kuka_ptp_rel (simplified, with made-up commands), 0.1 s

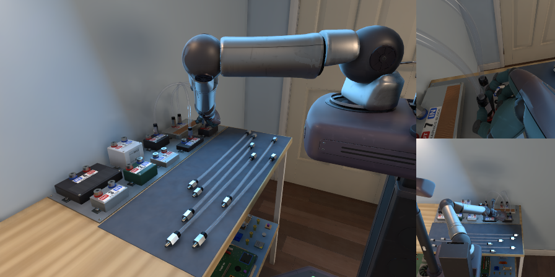R joints -25 90 -56 85 18 6 133, 640 -262 58, 68 -23 -70, -35 -94 -4, 6, tips 21 32 107, 21 60 109, 6 46 62, -10 43 56, -22 42 51. Torso joints 755. Base. Camera 85 650 451, 46 -79 -40, -87 -49 -3

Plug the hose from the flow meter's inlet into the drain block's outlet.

GRIP(0.0)
SET_thumb({thumb_x 0.0, thumb_y 2.4, thumb_z -2.1})
SET_index({index_x -0.2, index_y -0.9, index_z -1.1})
SET_base({forward 0.0, left -0.1, turn_left -0.04})
